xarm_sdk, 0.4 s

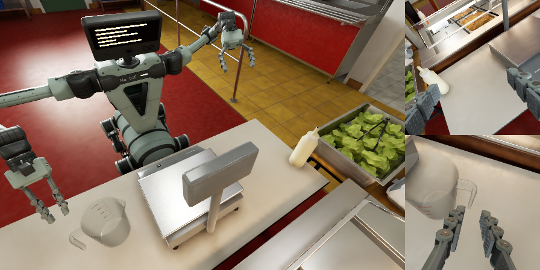R 551 -395 879, 69 11 -71, 13 -99 -3, 26. L 400 363 1078, 82 -26 -51, -38 -92 -14, 102. Camera 960 -174 1460, -58 39 -72, 52 85 4
right.set_servo_cartesian([551.2, -395.1, 879.2, -177.9, -44.4, 5.7])
right.set_gripper_position(190)
left.set_servo_cartesian([400.3, 363.3, 1078.2, -165.1, -58.2, -35.3])
left.set_gripper_position(747)

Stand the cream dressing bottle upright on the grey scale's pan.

right.set_servo_cartesian([520.7, -399.8, 911.1, -177.6, -44.1, 5.7])
left.set_servo_cartesian([479.0, 405.6, 1028.0, -171.2, -56.1, -19.2])
